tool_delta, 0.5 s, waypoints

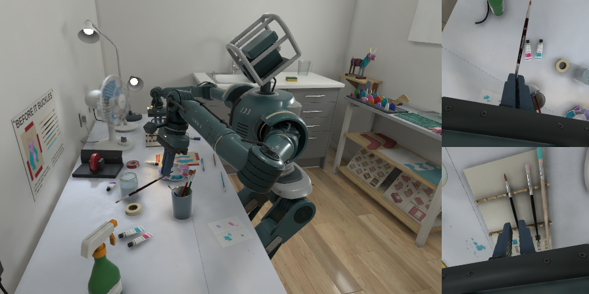R -349 607 1581, -1 100 1, -97 -1 -23, 12. L -147 415 727, -21 97 -15, -55 0 84, 3. Base. Camera 685, 1 42 91, 100 -3 0

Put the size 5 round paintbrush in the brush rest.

R500500500501500500500 L500501501500500499498 B498487500
